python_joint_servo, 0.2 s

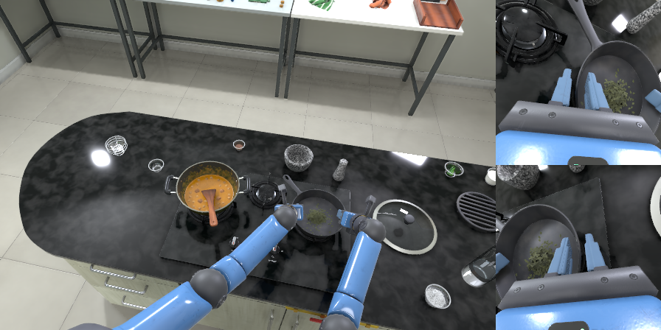R joints 16 41 60 25 -65 162, 787 -336 925, 66 21 -72, 6 -97 -22, 26. L joints -31 56 31 -19 -47 -133, 778 -141 927, 68 -13 -72, 6 -97 23, 26. Torso joints 650. Base. Camera 104 -90 1959, 63 12 -77, 20 -98 1
right.servo_j([0.288, 0.714, 1.045, 0.440, -1.128, 2.822])
right.gripper.move(0.026)
left.servo_j([-0.541, 0.976, 0.545, -0.332, -0.814, -2.314])
left.gripper.move(0.026)
torso.move(0.650)
base.move(0.000, 0.000, 0.000)

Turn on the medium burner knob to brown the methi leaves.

right.servo_j([0.290, 0.733, 1.098, 0.412, -1.185, 2.862])
left.servo_j([-0.533, 0.932, 0.708, -0.293, -0.928, -2.374])
left.gripper.move(0.032)
